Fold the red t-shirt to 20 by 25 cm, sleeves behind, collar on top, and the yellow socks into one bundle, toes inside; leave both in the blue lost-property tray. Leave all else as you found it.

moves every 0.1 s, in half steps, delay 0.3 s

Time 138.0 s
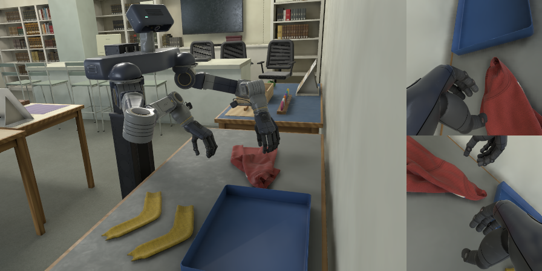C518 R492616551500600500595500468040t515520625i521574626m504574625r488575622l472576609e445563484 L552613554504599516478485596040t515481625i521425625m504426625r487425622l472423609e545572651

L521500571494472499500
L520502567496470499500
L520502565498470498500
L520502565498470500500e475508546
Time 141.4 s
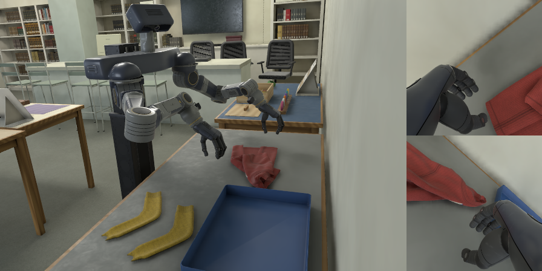C518 R503616549500600499595500468040t515520625i521574626m504574625r488575622l472576609e447563485 L574620622500600500405500532040t515481625i521425625m504426625r487425622l472423609e515588699

R562502485e522500510
R562502485e525498511
R564502485e525500511
R564502483e525498511
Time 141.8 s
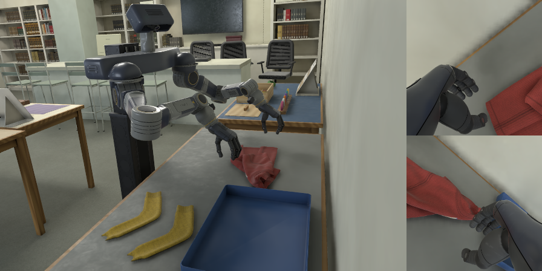C518 R517617546500600500595500468040t515520625i521574626m504574625r488575622l472576609e451563486 L574620622500600500405500532040t515481625i521425625m504426625r487425622l472423609e515588699

R564502483
R562502485
R562502485
R556502486e526500515
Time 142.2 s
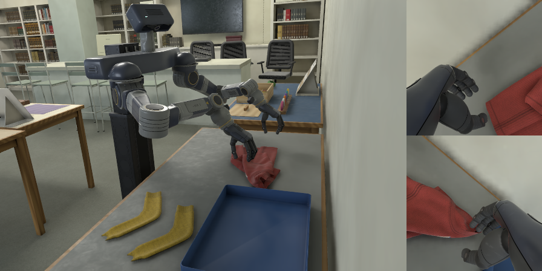C518 R532618542500600500595500469040t515520625i521574626m504574625r488575622l472576609e457562489 L574620622500600500405500532040t515481625i521425625m504426625r487425622l472423609e515588699

R549502488e526498517
R535500491e519498512
R523500493
R509500496
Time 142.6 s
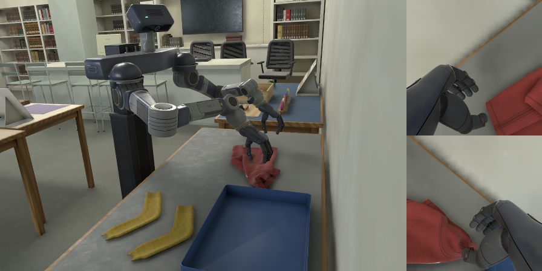C518 R546619539500600500595500469040t515520625i521574626m504574625r488575622l472576609e463562493 L574620622500600500405500532040t515481625i521425625m504426625r487425622l472423609e515588699

R502498498
hold
hold
hold
